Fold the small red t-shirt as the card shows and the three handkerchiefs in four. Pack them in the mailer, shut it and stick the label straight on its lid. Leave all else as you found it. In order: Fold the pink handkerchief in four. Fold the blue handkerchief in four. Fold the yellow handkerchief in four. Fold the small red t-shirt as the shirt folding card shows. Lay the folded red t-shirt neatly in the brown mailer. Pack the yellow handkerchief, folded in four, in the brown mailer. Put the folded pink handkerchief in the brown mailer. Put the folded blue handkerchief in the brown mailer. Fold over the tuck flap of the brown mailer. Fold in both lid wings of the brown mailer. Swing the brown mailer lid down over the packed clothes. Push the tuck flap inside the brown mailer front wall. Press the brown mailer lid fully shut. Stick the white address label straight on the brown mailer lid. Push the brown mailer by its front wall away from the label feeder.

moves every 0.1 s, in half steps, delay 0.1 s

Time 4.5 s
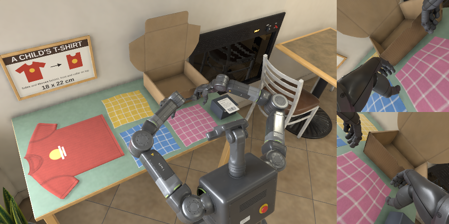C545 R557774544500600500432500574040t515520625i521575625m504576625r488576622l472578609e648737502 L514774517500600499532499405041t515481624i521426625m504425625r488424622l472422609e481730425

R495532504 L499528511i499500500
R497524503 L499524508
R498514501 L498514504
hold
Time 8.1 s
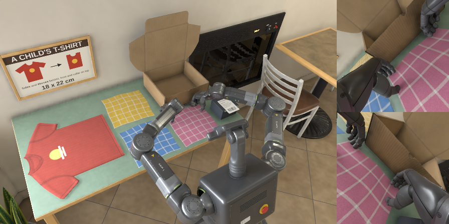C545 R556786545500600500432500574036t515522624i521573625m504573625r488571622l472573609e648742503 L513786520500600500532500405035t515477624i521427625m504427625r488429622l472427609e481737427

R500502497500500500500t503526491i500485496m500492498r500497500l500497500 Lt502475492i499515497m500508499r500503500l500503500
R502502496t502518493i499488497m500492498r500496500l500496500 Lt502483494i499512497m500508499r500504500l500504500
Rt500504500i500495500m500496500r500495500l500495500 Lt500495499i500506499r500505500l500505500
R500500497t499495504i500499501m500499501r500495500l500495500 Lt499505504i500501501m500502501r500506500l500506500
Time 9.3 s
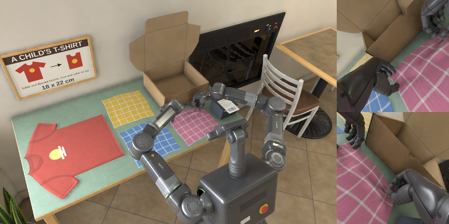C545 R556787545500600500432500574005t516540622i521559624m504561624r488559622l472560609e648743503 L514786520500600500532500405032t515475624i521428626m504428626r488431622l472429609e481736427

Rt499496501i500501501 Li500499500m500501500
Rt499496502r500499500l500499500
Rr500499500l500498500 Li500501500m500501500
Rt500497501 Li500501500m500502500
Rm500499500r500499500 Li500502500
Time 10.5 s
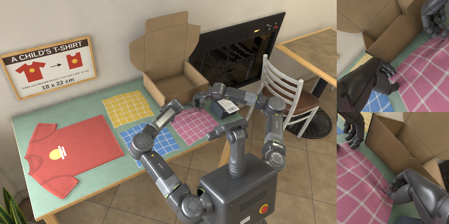C545 R556786545500600500432500574000t516544622i521556624m504558624r488556622l473558609e648743503 L514786520500600500532500405021t515472625i521436626m504436626r488435622l472433609e481736427

Ri499486494 L499504498i500506500m500506500r500505500l500505500
Lt500495500i500506500m500506500r500505500l501505500
R502504499i500484494m501494497r500498500l500498500 Lt500494500i500506500m500506500r500505500l501505500
Rt504519490m501493497 Lt500494500i500506500m500506500r500505500l500505500
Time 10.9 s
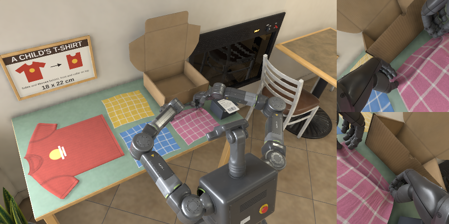C545 R556786545499600500432499574000t515549620i520557624m504555624r488554622l472556609e648743503 L514786520500600500532500405009t515467625i521443626m504443626r488441622l472439609e481737427

Lt500494500i500506500m500506500r500505500l500505500
Rt503520489r500499500l500499500 Lt500493499i500506499m500506499r500505500l500505500
Ri497484493m500493497r500499500l500499500 Lt500492499i500506498m500506499r500505500l500505500
Lt500491499r500505500l500505500
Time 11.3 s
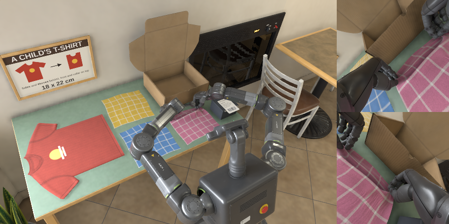C545 R556786545499600501432499574000t516549620i523555625m504554624r488552622l472554609e648743503 L514786520500600500532500405000t515462625i521449626m504450625r488447622l472446609e481737427

Rl500499500 Lt500492498m500501500r500505500l500505500
Rt504521489r500499500 Lt502479492i498512496m500504498
R500506500 Lt504467484i497518492m501508495
Lt505463480i498521490m501509494
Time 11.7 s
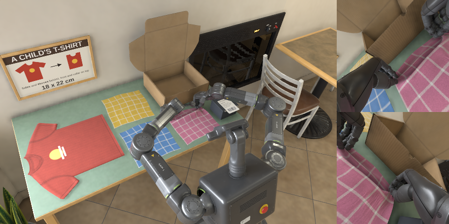C545 R556786545499600500432499574000t515549620i520556625m503554624r488551622l472553609e648743503 L514786520500600500532500405000t515460625i521449626m504452625r488453622l472451609e481737427

Ri500483493 Lt505465481i497521490m501509495
R502504499m502493497
Rl500499500
R500504497r500499500 Lt504468482
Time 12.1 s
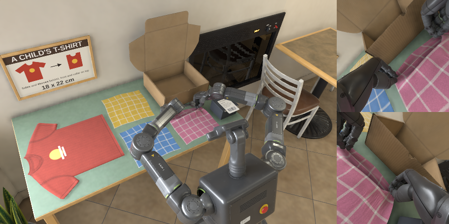C545 R556786545499600500432499574000t515549621i521555625m505554624r488551622l472552609e648743503 L514786520500600500532500405000t515456624i522448626m504452625r488453622l472451609e481737427

Rt504522488
Lt504468483
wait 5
R502494496501500502500 L499494496503500500500
R502482493504500502500 L502482493504500502500
R503468492505500503500 L503470492508500503500
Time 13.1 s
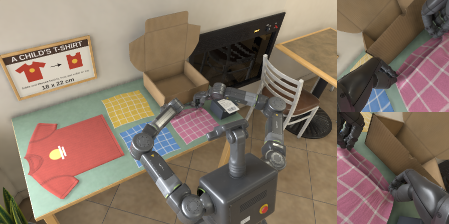C545 R556786545499600501432498574000t515549621i521555625m505554624r488550622l472552609e649742503 L514786520500600501532501405000t515455624i522447627m504451625r488453622l472451609e480736427

R505460488507500505500 L505462488510500505500
R508460485508500506500 L507462483511500504500
R508464482509500508500 L508462482511502504500
R510466478511500509500 L510466478514502504500
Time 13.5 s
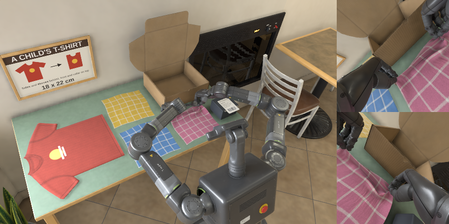C545 R557778543495600506433492573000t515549621i521555625m505554624r488550622l472552609e653741501 L515778518497600508532509406000t515455624i522447627m504451625r488453622l472451609e478732424

R515466474512498511500 L513468473515500505500
R518468469513498512500 L515472468515500505500e490482482
R519474467513500512500 L516476467515500505500e489484481
R518482469510500512500 L516484467515500505500e490492485
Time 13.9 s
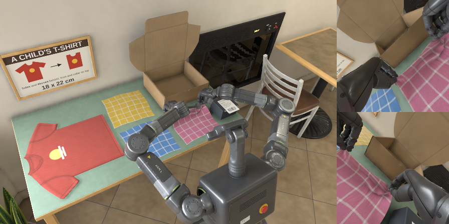C545 R560772538486598516433479572000t515549621i521555625m505554624r488550622l472552609e662741498 L518772513493598519531521407000t515455624i522447627m504451625r488453622l472451609e475728419

R515486471510500512500 L516488470515500505500e492494488
R515490471511500509500 L515492471515500505500e494494490
R515492471511500509500 L513492473514500504500
R513496475509500508500 L512496474510500502500
